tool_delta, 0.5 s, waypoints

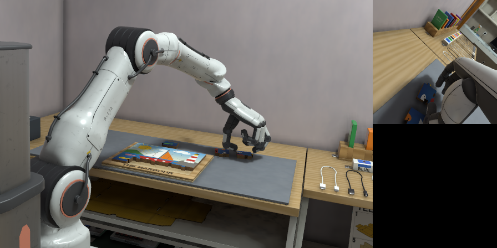R 226 406 1318, 2 100 0, 100 -2 -7, 28, tips 24 33 155, 24 101 157, 9 62 105, -14 57 94, -30 55 85. Base. Camera 434, 2 24 97, 100 -8 0

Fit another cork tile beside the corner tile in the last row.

R500500513500500500479t501511500i501490500m500500500r500500500l500500499 B500500500
